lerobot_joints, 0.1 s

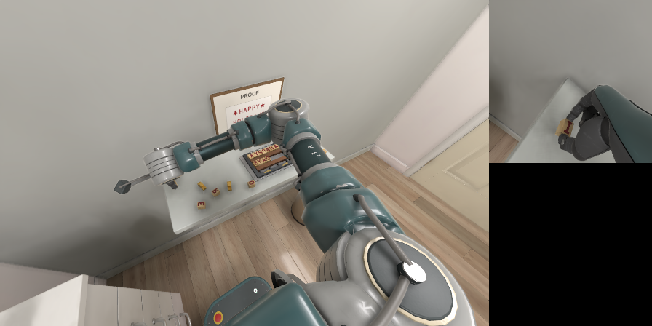R joints 84 28 -97 111 43 -79 87, 526 26 892, 1 -1 -100, 100 7 1, 10, tips 15 29 124, 15 65 125, 7 43 73, -10 40 65, -21 39 58. Torso joints 666. Camera 121 -40 1383, 56 -31 -77, -49 -87 0
{"j1.pos": 83.8, "j2.pos": 27.8, "j3.pos": -97.2, "j4.pos": 111.4, "j5.pos": 43.1, "j6.pos": -79.2, "j7.pos": 86.7, "grip.pos": 11, "thumb_x.pos": 15.2, "thumb_y.pos": 29.1, "thumb_z.pos": 124.2, "index_x.pos": 15.0, "index_y.pos": 65.3, "index_z.pos": 125.2, "middle_x.pos": 6.5, "middle_y.pos": 43.1, "middle_z.pos": 72.6, "ring_x.pos": -9.7, "ring_y.pos": 40.3, "ring_z.pos": 64.5, "little_x.pos": -21.0, "little_y.pos": 39.1, "little_z.pos": 57.9, "t1.pos": 666.1}

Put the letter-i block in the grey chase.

{"j1.pos": 85.4, "j2.pos": 30.1, "j3.pos": -95.7, "j4.pos": 113.6, "j5.pos": 45.2, "j6.pos": -80.0, "j7.pos": 85.2, "grip.pos": 0, "thumb_x.pos": 16.2, "thumb_y.pos": 40.1, "thumb_z.pos": 121.2, "index_x.pos": 17.0, "index_y.pos": 54.3, "index_z.pos": 122.2, "middle_x.pos": 6.5, "middle_y.pos": 43.1, "middle_z.pos": 69.6, "ring_x.pos": -9.7, "ring_y.pos": 40.3, "ring_z.pos": 61.5, "little_x.pos": -20.0, "little_y.pos": 39.1, "little_z.pos": 54.9, "t1.pos": 666.1}
